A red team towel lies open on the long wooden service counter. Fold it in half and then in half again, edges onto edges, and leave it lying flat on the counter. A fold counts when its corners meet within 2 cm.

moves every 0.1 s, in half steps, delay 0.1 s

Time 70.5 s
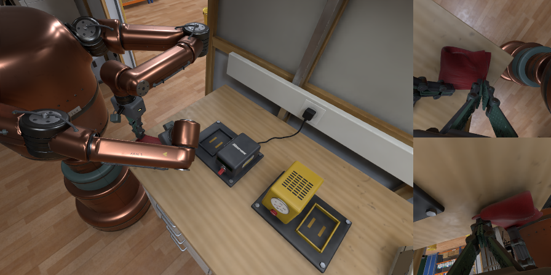C552 R460664376460576552421500439000e400604332 L436658377501600499412502548002e490596444

L497508501500500500515
L494504503
L488502505500500500524
L485500508
L484498509500500500520
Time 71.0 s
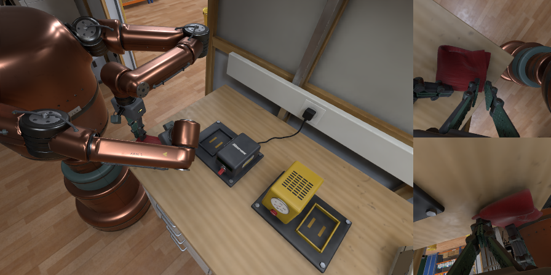C552 R460664376460576552421500439000e400604332 L435660377501600499412502548024e490597444

L485496508
L485492508500500500513
L488488505
L494482503
R498496499 L498470504
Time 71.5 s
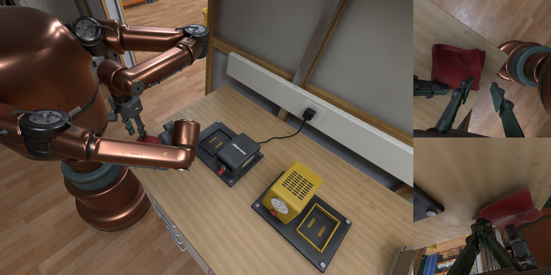C552 R460664376460576552421500439000e400604332 L432658379501600499412502548050e490597443

R499490497 L500458504500500500510
R498478495 L504444514
R499466490498500499500 L507436524
R498454478496500495500 L510432540
R500446466494500494500 L513434548
